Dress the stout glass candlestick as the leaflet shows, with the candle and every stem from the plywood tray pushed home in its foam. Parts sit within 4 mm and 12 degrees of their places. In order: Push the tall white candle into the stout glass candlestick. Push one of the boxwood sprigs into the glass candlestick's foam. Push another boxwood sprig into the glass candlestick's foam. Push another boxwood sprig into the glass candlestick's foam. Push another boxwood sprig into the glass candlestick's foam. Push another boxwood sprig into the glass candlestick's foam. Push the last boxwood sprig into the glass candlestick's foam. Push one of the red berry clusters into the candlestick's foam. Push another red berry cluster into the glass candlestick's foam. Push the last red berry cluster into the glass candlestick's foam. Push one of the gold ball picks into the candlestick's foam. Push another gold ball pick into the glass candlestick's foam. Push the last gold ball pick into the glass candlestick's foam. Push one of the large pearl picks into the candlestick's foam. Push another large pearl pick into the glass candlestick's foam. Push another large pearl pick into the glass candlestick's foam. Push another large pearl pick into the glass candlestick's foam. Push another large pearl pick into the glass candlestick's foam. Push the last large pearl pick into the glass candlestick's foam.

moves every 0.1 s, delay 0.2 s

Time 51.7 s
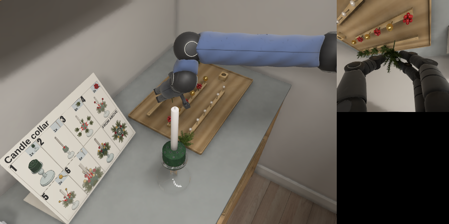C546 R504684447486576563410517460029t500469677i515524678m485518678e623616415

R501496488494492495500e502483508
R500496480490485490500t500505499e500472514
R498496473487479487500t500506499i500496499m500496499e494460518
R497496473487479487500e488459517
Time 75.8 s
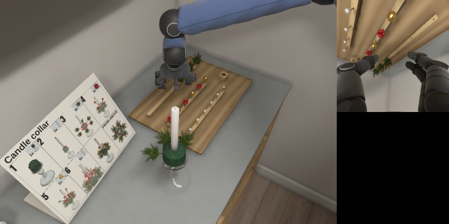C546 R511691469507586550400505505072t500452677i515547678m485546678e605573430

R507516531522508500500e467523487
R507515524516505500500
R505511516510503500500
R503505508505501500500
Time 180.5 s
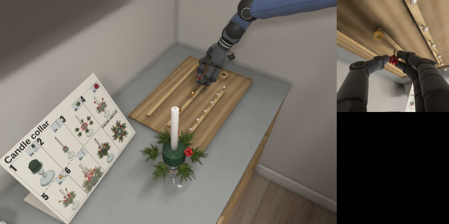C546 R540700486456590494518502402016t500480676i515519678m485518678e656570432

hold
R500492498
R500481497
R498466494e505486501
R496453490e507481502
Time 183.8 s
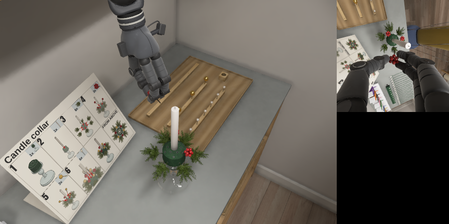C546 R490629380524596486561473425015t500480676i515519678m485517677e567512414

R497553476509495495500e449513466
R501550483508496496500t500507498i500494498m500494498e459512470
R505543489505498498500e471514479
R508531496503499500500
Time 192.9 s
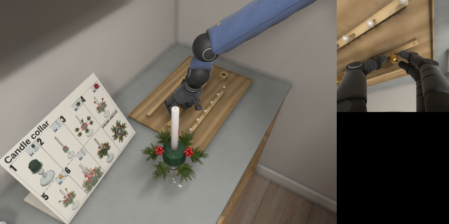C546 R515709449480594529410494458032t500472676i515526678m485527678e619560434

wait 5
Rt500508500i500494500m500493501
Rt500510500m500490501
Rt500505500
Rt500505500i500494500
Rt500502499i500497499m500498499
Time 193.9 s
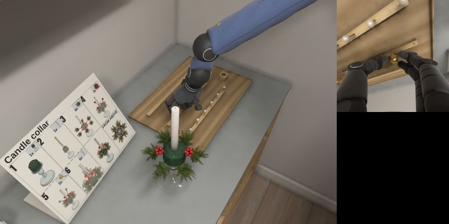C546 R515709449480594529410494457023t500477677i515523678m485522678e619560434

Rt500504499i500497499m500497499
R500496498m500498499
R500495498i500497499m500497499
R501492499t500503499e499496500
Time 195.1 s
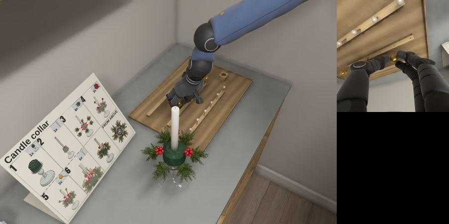C546 R515700449480594529410494458014t500481676i515519678m485517678e622555435

hold
hold
R501490495i500496499m500497499
R503480490499499501500e510491502
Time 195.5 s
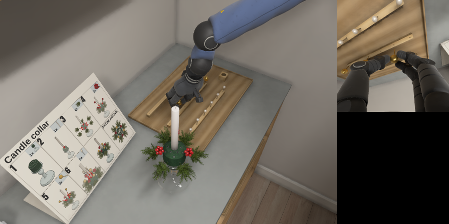C546 R515699449480594529410494458014t500481676i515519678m485517678e622555435

R505470484497499504500t500504499e523487503
R508464477495498506500e534488502
R509460470493498509500e546491502
R510459465492498512500e554494499
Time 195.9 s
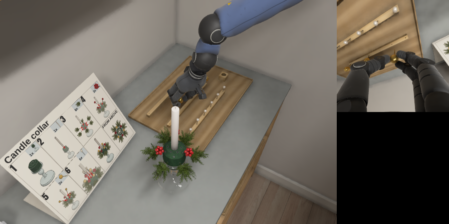C546 R516690444476594526410489457014t500481676i515519678m485517678e627551435

R511461462491498514500e560498497
R511464460490498515500e561502494
R511469457490499516500e560505492
R511472454491500517500e557507489
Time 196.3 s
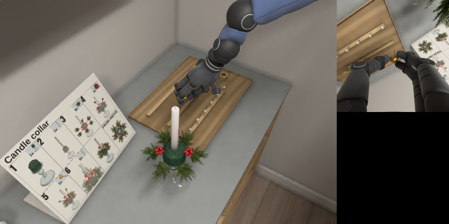C546 R520674429459590515415469457014t500482677i515519678m485517678e649547435

R512476451492501516500
R512481448493502515500
R510489448494502514500
R508495449494501512500
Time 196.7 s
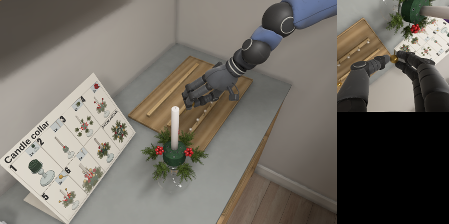C546 R524663409440580506425446463014t500482677i515519678m485517678e671549430

R505502457496501508500
R502507466498501505500
R498510476499500503500
R496509484
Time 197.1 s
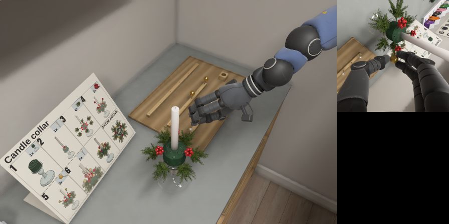C546 R526662390430571503432434468014t500482677i515519678m485517678e679554428

R497505492
Re500499500
hold
hold
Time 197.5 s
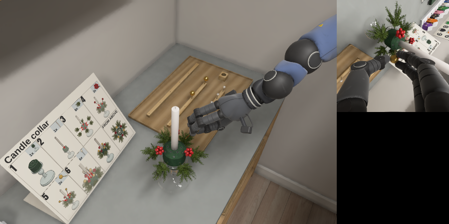C546 R525665385428570503433433469014t500482677i515519678m485517678e676557429

hold
hold
hold
R499499498
hold
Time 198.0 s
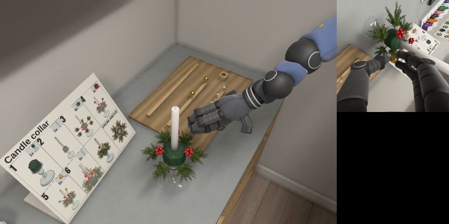C546 R525665385428570502433432468014t500482677i515519678m485517678e675556429

hold
hold
R501500498
R501502497499500500500
R500505495499499500500
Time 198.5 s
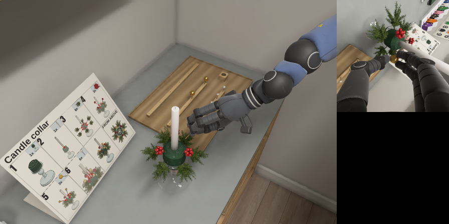C546 R524665385428570502433432468014t500482677i515519678m485517678e675557429

R500506495499499499500
R500505495
R500503496500499500500
R499502498500499500500
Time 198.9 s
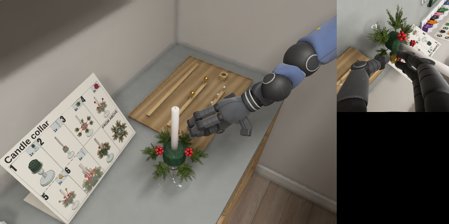C546 R525668383429570501433432469014t500482677i515519678m485517678e674557429

R498501499
R497501500
R497501500
R497502498
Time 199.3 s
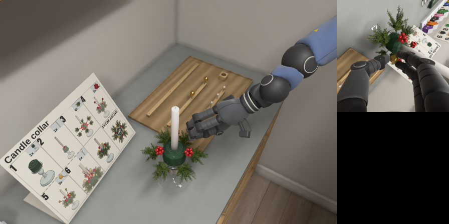C546 R524669383429570500433432469014t500482677i515519678m485517678e673558430

R497502497
R497503496
R496504495
R496503495
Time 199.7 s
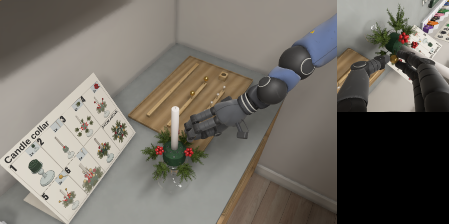C546 R522671383429570500433432469014t500482677i515519678m485517678e671559430

R497502497
hold
hold
hold
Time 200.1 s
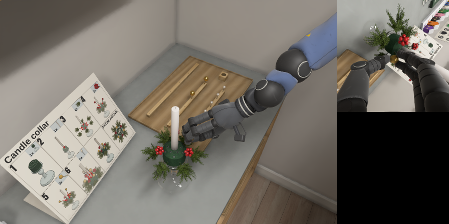C546 R521672382429570500433432469014t500482676i515519678m485517678e668560431

R500499498i500497500m500499500
Rt500501500i500499500
R501498498t500499500i500501500m500501500
R502497498t500497500i500502500m500502500
R508491499t500496500i500503500m500503500
R515484500t500495500i500504500m500504500
R517481504501500499500t500493500i500507500m500508500e527489494
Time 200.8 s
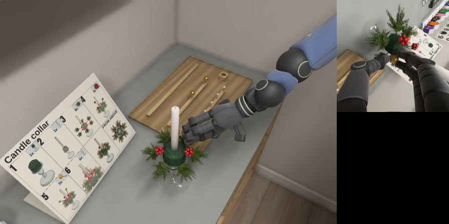C546 R521672382429570500433432469016t500480677i515520679m485518678e668560431

R515484511502500499500i500504500m500507500e524488494
R510488526504501497500
R508493541507501495500
R506500552509501494500
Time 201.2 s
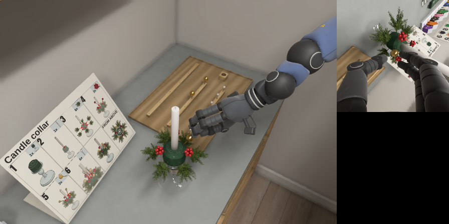C546 R528666384429571501433433468029t500474677i515526679m485525678e678556428

R505507557511502492500
R504513557512502490500e491495504
R503516555513503489500e482495507
R502520554514503489500e476497508
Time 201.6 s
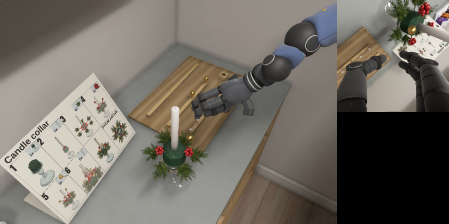C546 R531666406436576511427443462032t500472677i515526679m485527678e682553427

R502523553514503488500
R502525552513504488500
R501528551511504488500
R501530551510504488500e459504508
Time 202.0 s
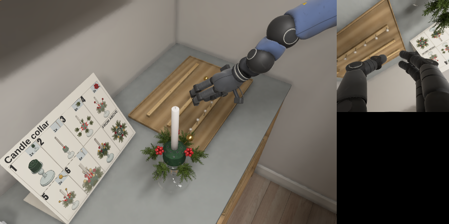C546 R533675430449582527418464455032t500472677i515526679m485527678e673552430

R501532550510504489500e459505508
R500532546508503491500e461509505
R500531540506503493500e468512504
R499523530504502496500e475510502
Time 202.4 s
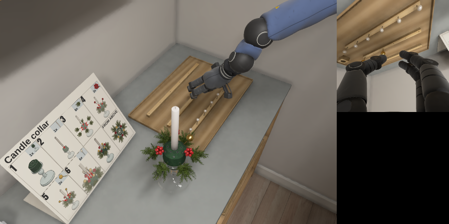C546 R535688453464584541412484455032t500472677i515526679m485527678e658554433

R499517519503501497500
R499509508
hold
hold
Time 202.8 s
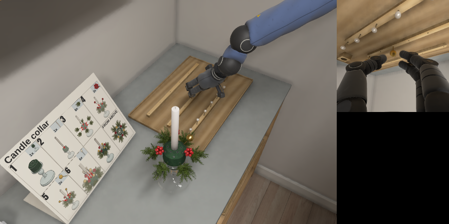C546 R535700468472584546410493457032t500472677i515526679m485527678e648557435

hold
R499501500
R498505503
R495510506500500501500
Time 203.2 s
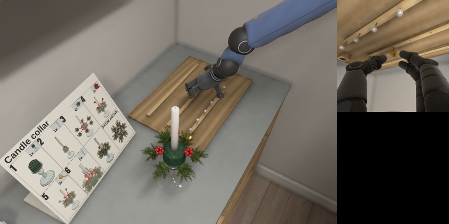C546 R535701468472584547410494457032t500472677i515526679m485527678e646558435

R494514508
R495514508
R496511506
R498507503
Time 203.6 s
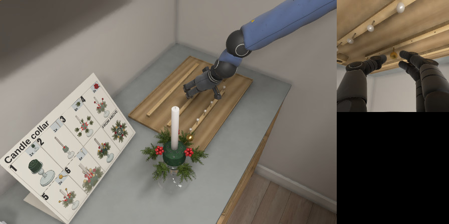C546 R533705471472584546410493457032t500472677i515526679m485527678e643560435

R498503501
R499499500
hold
hold
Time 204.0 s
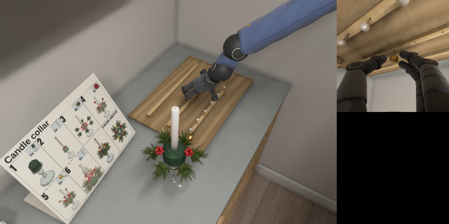C546 R531710474471584546410493457032t500472677i515526679m485527678e641563435

hold
hold
R501498499
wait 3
Rt500505500i500494500m500494500
hold
Rt500505500i500494500m500494500
Rt500505500i500494500m500494500
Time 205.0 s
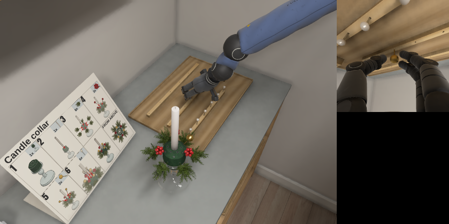C546 R532710474471584547410493457031t500473677i515525679m485526678e641563435

Rt500505500m500495500
Rt500503499i500497499m500497499
Rt500503499i500496499m500497499
Rt500502499i500497498m500499499
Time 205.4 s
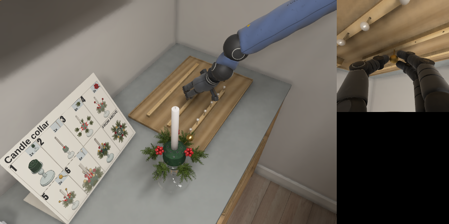C546 R532710474471584547410493457017t500480677i515519679m485519679e641563435

R500496499t500503499i500496499m500497499
R500495499
R501492499
R501488498t500504499
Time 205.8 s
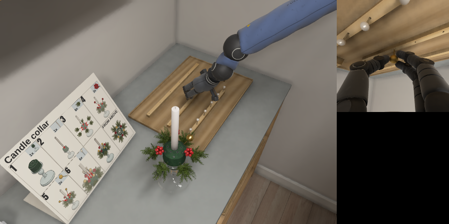C546 R532709474471584547410493457015t500480676i515518678m485517678e641563435

R500483498e501494500
R500480498e503490501
R500481499
R501486499
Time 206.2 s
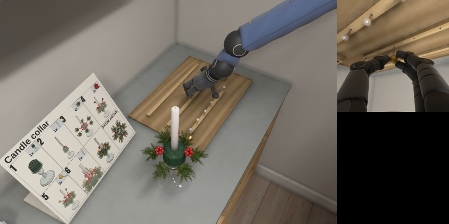C546 R532705474471584547410493457014t500481676i515517678m485517678e643560435

R500491499
hold
hold
R500498498
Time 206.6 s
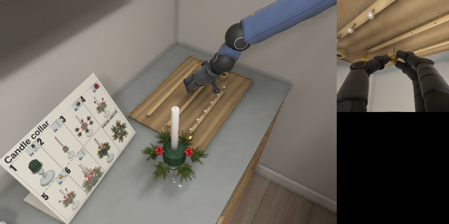C546 R532700474471584547410493457014t500481676i515517678m485517678e645558435

hold
hold
R498490493
R494482487500499500500
R490474479498497499500
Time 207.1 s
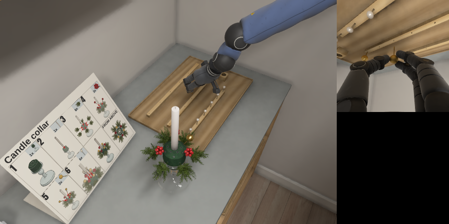C546 R532699474471584547410493457014t500481676i515517678m485517678e645558435

R487471472496494497500
R483466466493490496500e494483501
R481464461491487494500i500496499e490480502
R479465459490485493500t500504499e486483501
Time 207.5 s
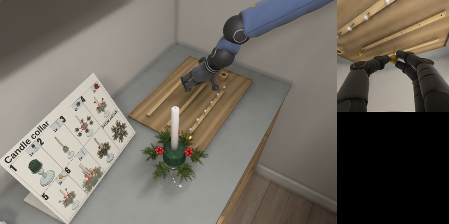C546 R527690466470585543412493453014t500481676i515517678m485517678e645554435

R479468459489484493500e482483501
R478470458488483492500e475484501
R479472458488483491500e470485500
R478474456488483491500e464484499
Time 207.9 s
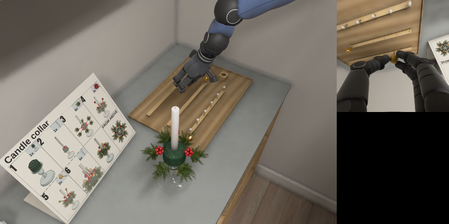C546 R519677449470592524423492437014t500481676i515517679m485517678e641546435

R478478455488483491500e461488498
R476478454488483490500e453487496
R477481453488483490500e449489494
R476485450489484490500e447490492
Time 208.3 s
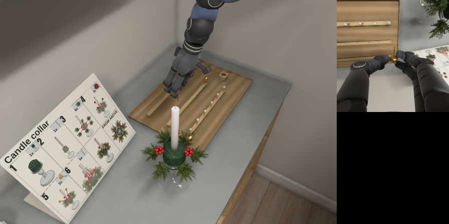C546 R509666431478598502440488421014t500481677i515517679m485517678e628539435

R476489448489486491500e444494489
R476495446490488491500
R478499447492489492500
R484506453494492494500t500503499
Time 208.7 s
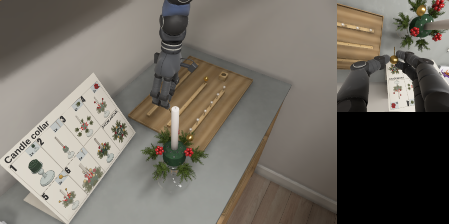C546 R499660410493598483457481412013t500481676i515517678m485517678e606534432

R490511462496495496500t500502499i500497499m500499500
R499512474e485509496
R504511484e495508499
R505506492e499505500
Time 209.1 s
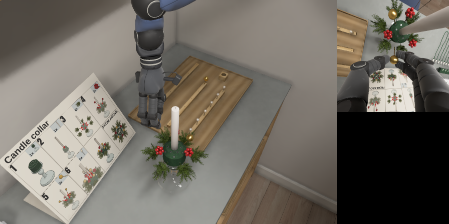C546 R492663391505596474466477409013t500481676i515517678m485517678e588537428

R502502496
hold
hold
R502498498500500501500
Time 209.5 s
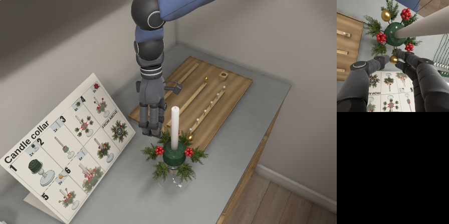C546 R493666387505596473466476409013t500481676i515517678m485517678e587538428

R504498499499501502500
R505499499
R505500499500501501500
R502501498
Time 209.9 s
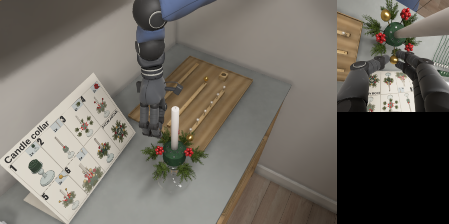C546 R493666387504596472466475409013t500481676i515517678m485517678e589538428

R500503497
R499503497
R500503497
R502502497
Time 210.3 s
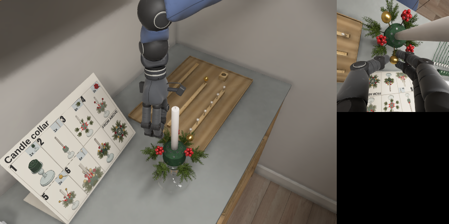C546 R494667387503596472465475410013t500481676i515517678m485517678e590539429

R504502496
R505503496
R506504495
R505503496
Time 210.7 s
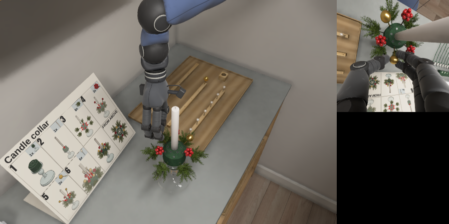C546 R495669386503596472465475410013t500481676i515517678m485517678e591540429

R503501497
R502500497
R501499498
Rm500497499
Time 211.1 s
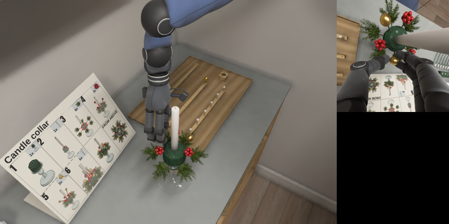C546 R496671385503596472465475410013t500481676i515515678m485517678e592542429

hold
hold
R501499498
R502500497
hold
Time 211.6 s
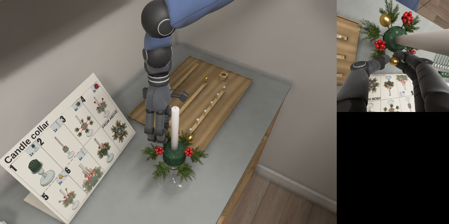C546 R496671385503596472465475410012t500482676i515514678m485517678e592542429

hold
hold
R500499498500500499500
R500499498500499498500
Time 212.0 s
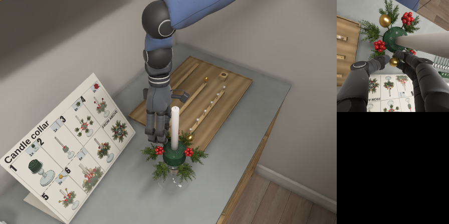C546 R497671385503596472465475410011t500482676i515514678m485517678e592542429

R500499498500498498500
R499499498501498497500
R499499498501498497500
R500499498501498498500
